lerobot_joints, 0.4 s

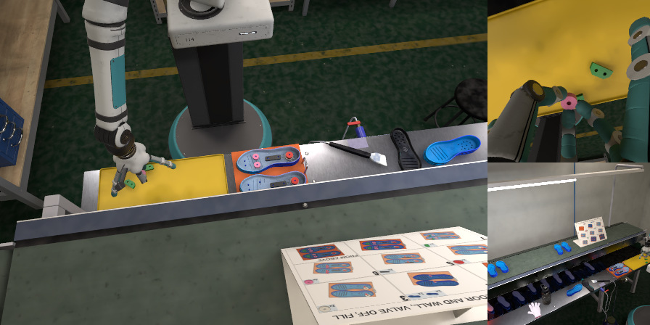R joints 32 45 106 0 29 128, 493 -267 84, 0 0 -100, -94 -35 0, 19, tips 0 -17 146, 101 -33 139, 10 14 146, -10 14 146, -98 -32 140. Torso joints 764. Base. Camera 962 6 1035, -43 6 -90, 14 99 0
{"j1.pos": 31.6, "j2.pos": 45.2, "j3.pos": 106.0, "j4.pos": -0.4, "j5.pos": 28.6, "j6.pos": 128.5, "grip.pos": 12, "thumb_x.pos": 0.0, "thumb_y.pos": -17.2, "thumb_z.pos": 145.9, "index_x.pos": 101.1, "index_y.pos": -32.6, "index_z.pos": 138.6, "middle_x.pos": 10.3, "middle_y.pos": 14.3, "middle_z.pos": 145.9, "ring_x.pos": -10.4, "ring_y.pos": 13.9, "ring_z.pos": 145.9, "little_x.pos": -98.4, "little_y.pos": -32.0, "little_z.pos": 140.1, "t1.pos": 763.7, "forward.pos": 0.0, "left.pos": 0.0, "turn_left.pos": 0.0}

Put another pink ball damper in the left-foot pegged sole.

{"j1.pos": 18.6, "j2.pos": 43.0, "j3.pos": 110.9, "j4.pos": 0.2, "j5.pos": 25.8, "j6.pos": 123.2, "grip.pos": 3, "thumb_x.pos": 0.0, "thumb_y.pos": -14.3, "thumb_z.pos": 144.5, "index_x.pos": 99.0, "index_y.pos": -31.8, "index_z.pos": 139.9, "middle_x.pos": 8.7, "middle_y.pos": 11.8, "middle_z.pos": 144.7, "ring_x.pos": -8.9, "ring_y.pos": 11.5, "ring_z.pos": 144.6, "little_x.pos": -98.4, "little_y.pos": -32.1, "little_z.pos": 139.9, "t1.pos": 763.7, "forward.pos": -0.1, "left.pos": 0.0, "turn_left.pos": 0.0}
